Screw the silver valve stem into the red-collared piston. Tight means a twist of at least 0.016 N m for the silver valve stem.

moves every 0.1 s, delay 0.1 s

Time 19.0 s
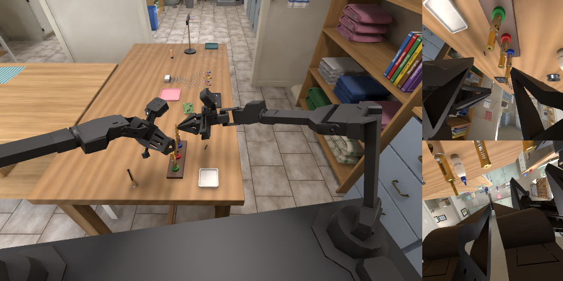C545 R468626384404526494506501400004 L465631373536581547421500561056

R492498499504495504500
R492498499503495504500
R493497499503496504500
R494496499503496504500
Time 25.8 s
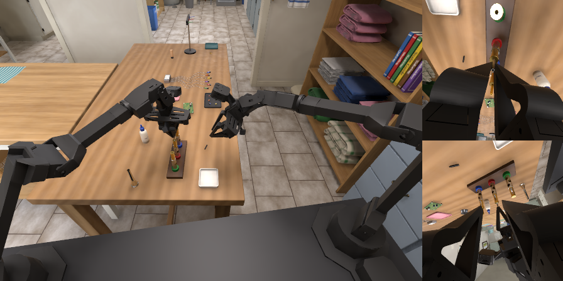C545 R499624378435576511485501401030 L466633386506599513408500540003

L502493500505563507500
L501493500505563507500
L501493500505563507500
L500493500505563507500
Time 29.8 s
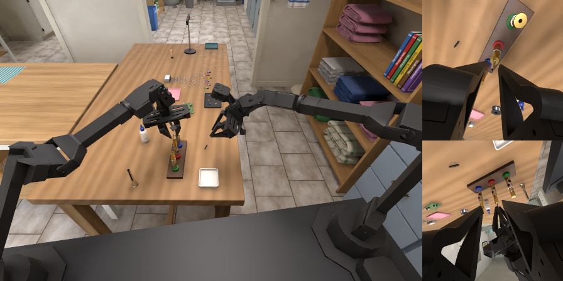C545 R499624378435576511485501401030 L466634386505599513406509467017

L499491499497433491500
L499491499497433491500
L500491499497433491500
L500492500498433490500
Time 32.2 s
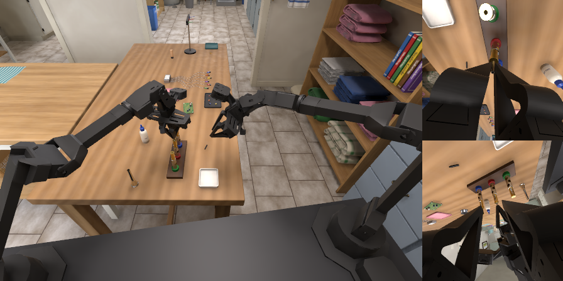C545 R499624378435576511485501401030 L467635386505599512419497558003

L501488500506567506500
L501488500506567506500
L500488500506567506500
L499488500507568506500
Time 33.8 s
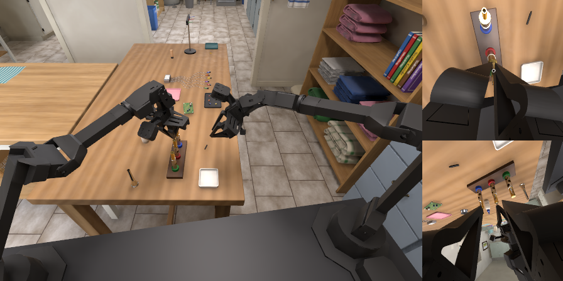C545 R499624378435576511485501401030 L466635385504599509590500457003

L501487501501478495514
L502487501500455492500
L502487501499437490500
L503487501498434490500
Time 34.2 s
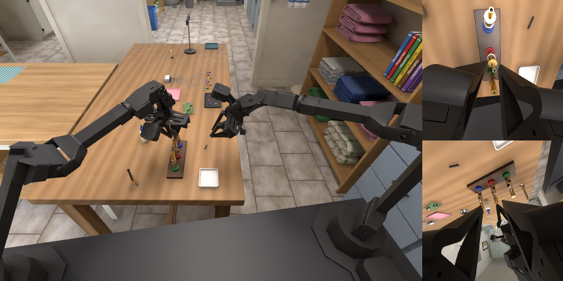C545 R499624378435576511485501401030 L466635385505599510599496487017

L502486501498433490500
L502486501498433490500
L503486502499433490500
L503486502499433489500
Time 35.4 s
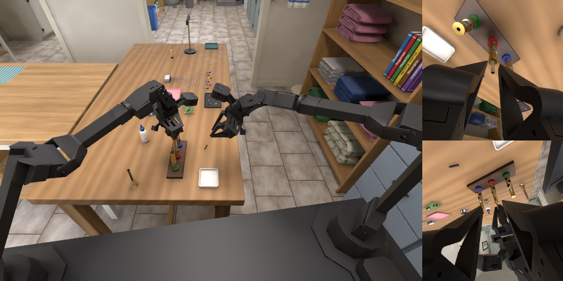C545 R499624378435576511485501401030 L466635386506599512430495571017

L500488502498433490500
L499489502498433491500
L499489502498433491500
L498490501498433491500
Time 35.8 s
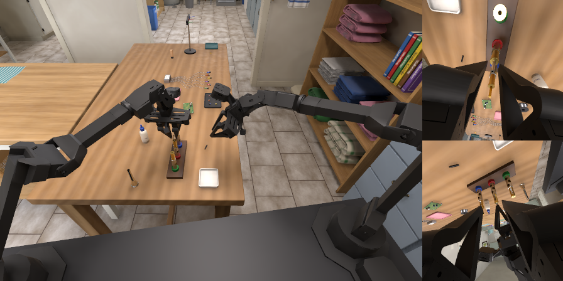C545 R499624378435576511485501401030 L466634386505599512400506498017

L499491501498433490500
L499491500498433490500
L498491500497433490500
L499491499497433490500
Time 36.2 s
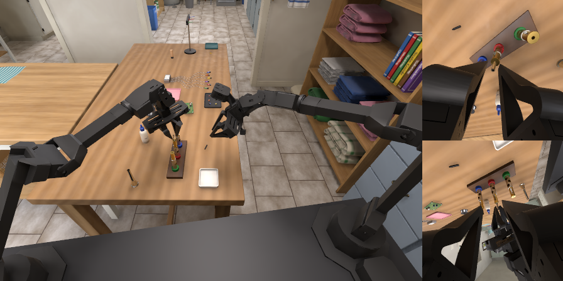C545 R499624378435576511485501401030 L466634386505599512427512433017

L499490499497432490500
L498490499497432491500
L499490499497432491500
L499490499497436491500
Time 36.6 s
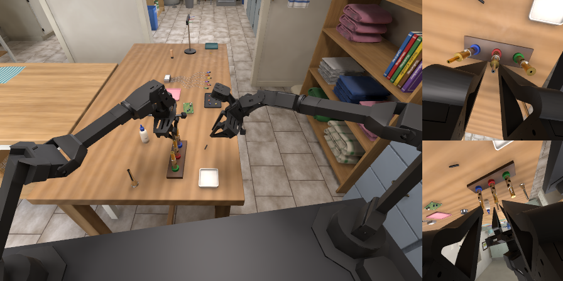C545 R499624378435576511485501401030 L466635386504599511500511401017

L500490500499455493500
L500490500501481496482
L500489501503516500500
L500489501504543503500
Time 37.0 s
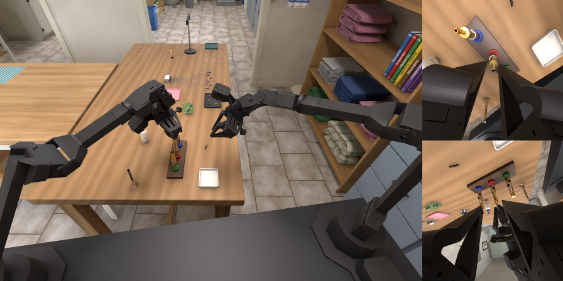C545 R499624378435576511485501401030 L466635385504599511555506417015

L499488503506560506500
L499488503506566506500
L500488504506567507500
L500488504507567507500
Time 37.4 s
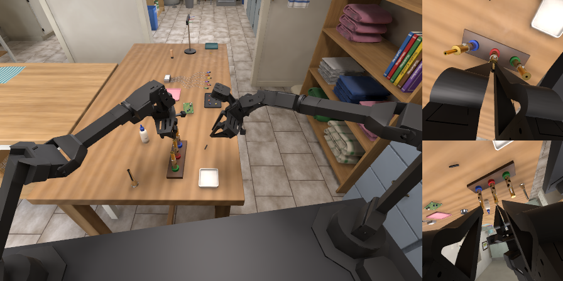C545 R499624378435576511485501401030 L466635385504599511487511401004

L501488504507567506500
L502487504507567506500
L502487504507567506500
L502487503507567506500
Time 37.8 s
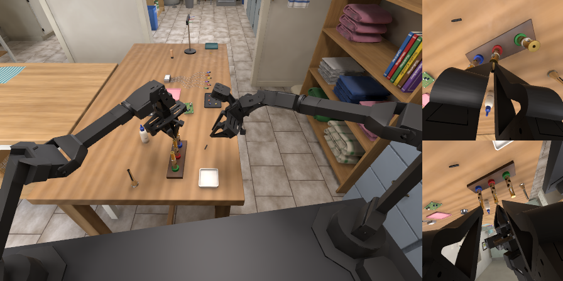C545 R499624378435576511485501401030 L466635386504599511425510435004

L503488503507568506500
L503488502507568506500
L503488502507567506500
L503488501506567506500
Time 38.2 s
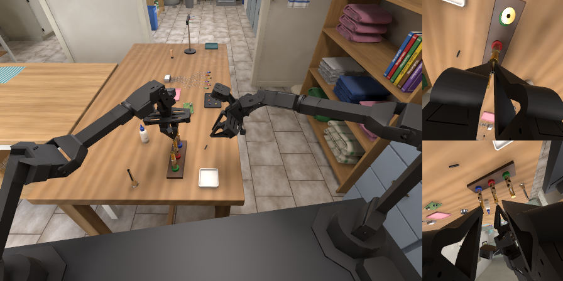C545 R499624378435576511485501401030 L466635386505599512402502521003

L503488501506567506500
L502488500506567506500
L502488500506567506500
L502488500506567506500
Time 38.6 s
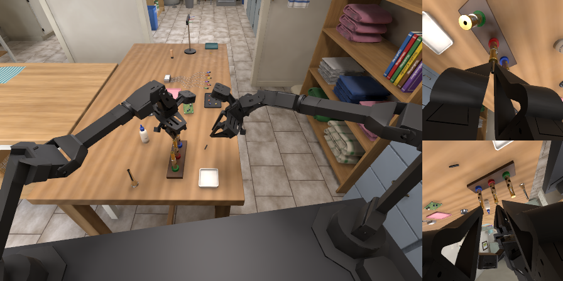C545 R499624378435576511485501401030 L467635386505599512440494580003

L501488500506567506500
L500488500506568506500
L500488500506568506500
L500488500506568506500
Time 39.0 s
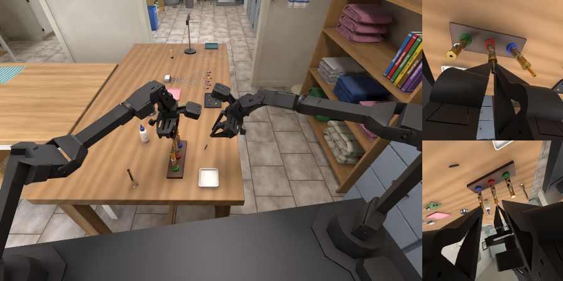C545 R499624378435576511485501401030 L467635385506599511518488598004

L500488500506567505500
L499488500506567505500
L499488500506567505500
L499488500506568506500
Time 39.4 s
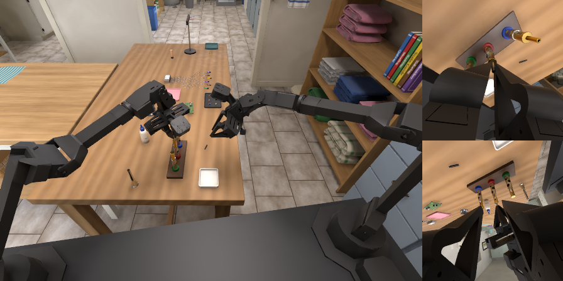C545 R500624378435576511485501401030 L466635385505599510589491544004

L499488501506568506500
L499488501506564505500
L500488501505544503500
L500488501504522501500
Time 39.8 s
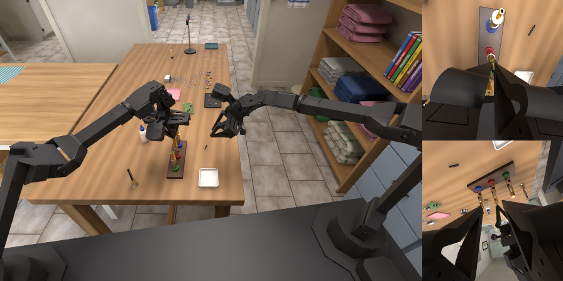C545 R499624378435576511485501401030 L466635385505599510594499466003

L500488501503507499500
hold
hold
L501488501501478495514
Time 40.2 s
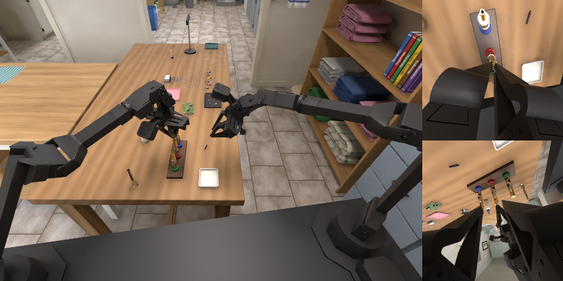C545 R499624378435576511485501401030 L466635385504599510590500456003

L502487501500455492500
L502487500498437490500
L503487500498433490500
L503487500498433490500
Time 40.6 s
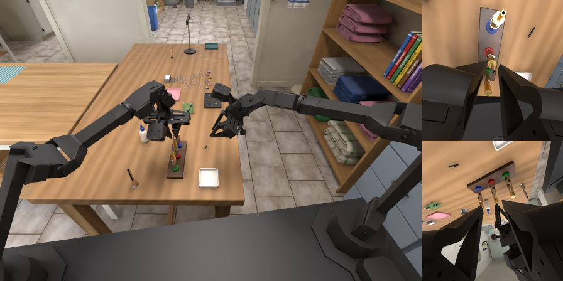C545 R499624378435576511485501401030 L466635385505599510600494507017

L503487501498433490500
L503487501498433490500
L503487502499433489500
L503487502499433489500
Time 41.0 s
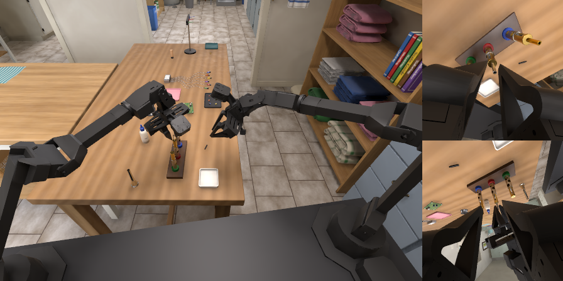C545 R499624378435576511485501401030 L466635385505599510570489571017

L503487502499433489500
L502486502498433490500
L501485502498433490500
L501485502499433490500
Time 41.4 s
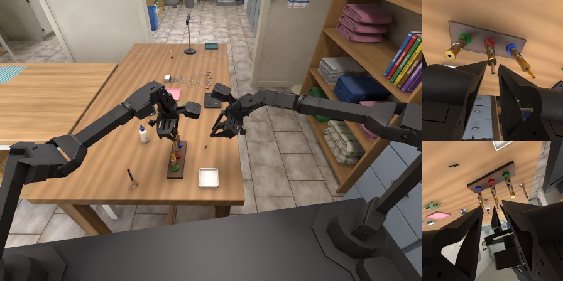C545 R499624378435576511485501401030 L467635386506599511484490598017

L500487503498433490500
L500487503498433490500
L500487502498433490500
L499489502498433490500
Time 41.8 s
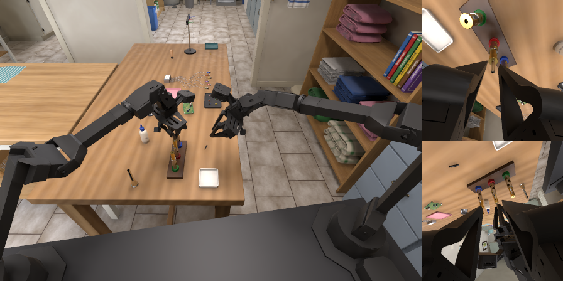C545 R499624378435576511485501401030 L467634386506599512417498556017

L499489502498433491500
L499489501498433491500
L499489501498432491500
L499491500498432491500
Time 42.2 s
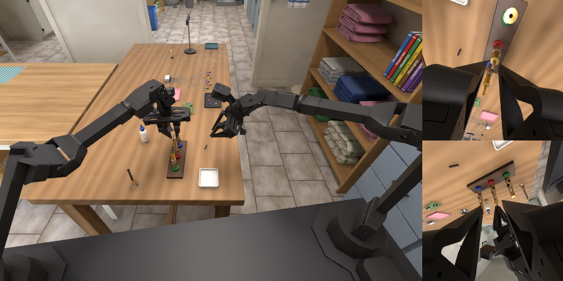C545 R499624378435576511485501401030 L466634386505599512403508478017

L500491500498433490500
L500492499498433490500
L500492499497433490500
L500491498497433490500
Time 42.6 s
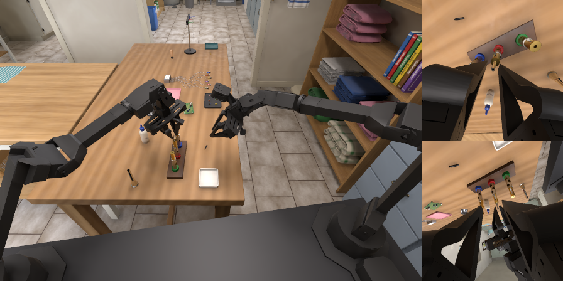C545 R499624378435576511485501401030 L466634386504599512443512419017

L500490498497433490500
L500490498497433491500
L500490498497437491500
L500490499499456493500
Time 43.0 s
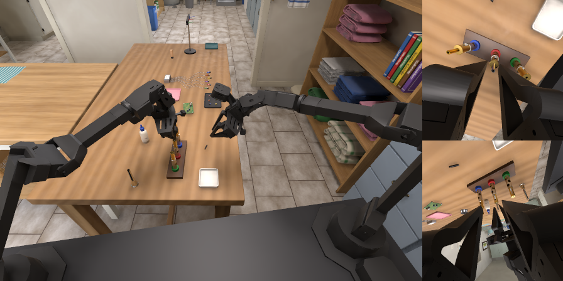C545 R499624378435576511485501401030 L465635385504599511531509405017

L500489500501481496482
L500489501503515500500
L500488501504542503500
L500488503506560506500
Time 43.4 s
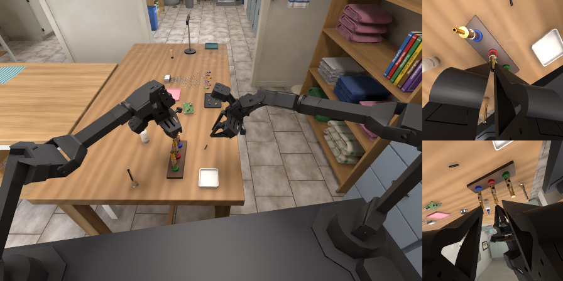C545 R499624378435576511485501401030 L466635385504599510551507414004

L500488503506566506500
L500488504506567507500
L500488504507568507500
L501488504507568506500
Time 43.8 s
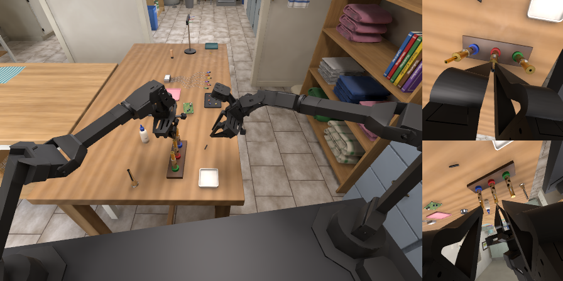C545 R499624378435576511485501401030 L465635385504599511468511406004

L501488504507567506500
L502488504507567506500
L502488503507567506500
L502488503507567506500
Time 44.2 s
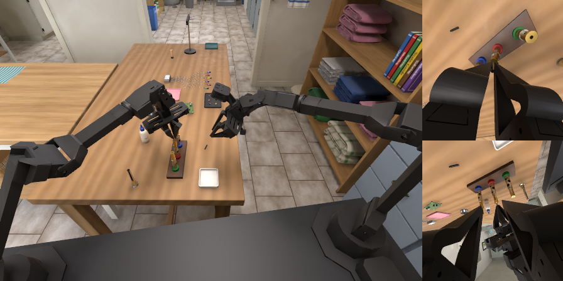C545 R499624378435576511485501401030 L466635386504599512413509451004

L502488502507567506500
L503488501507567506500
L502488501506567506500
L502488500506567506500
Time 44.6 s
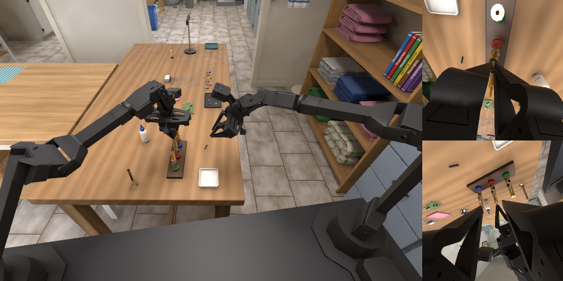C545 R499624378435576511485501401030 L466635386505599512405501531004

L501488500506567506500
L501488500506567506500
L501488500506567506500
L500488500506567506500
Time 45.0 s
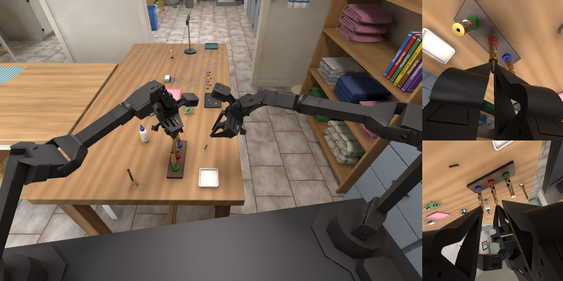C545 R499624378435576511485501401030 L467635386506599512458492590004

L500488500506568506500
L500488500506568506500
L499488500507568506500
L499488500507567506500
